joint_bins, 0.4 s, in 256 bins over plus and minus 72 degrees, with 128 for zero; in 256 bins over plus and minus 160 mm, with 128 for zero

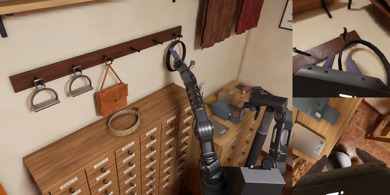R joints -18 25 -12 78 -15 81 10, 549 -198 1067, 0 0 -100, 0 -100 0, 110. L joints 30 -12 26 82 -141 20 -106, 559 440 1626, 80 40 45, 60 -50 -63, 44. Torso joints 538. Camera -914 543 2225, 83 5 -56, 5 -100 0

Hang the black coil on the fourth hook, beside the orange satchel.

128 128 128 128 128 128 128 255 130 139 135 113 138 126 111 103 128
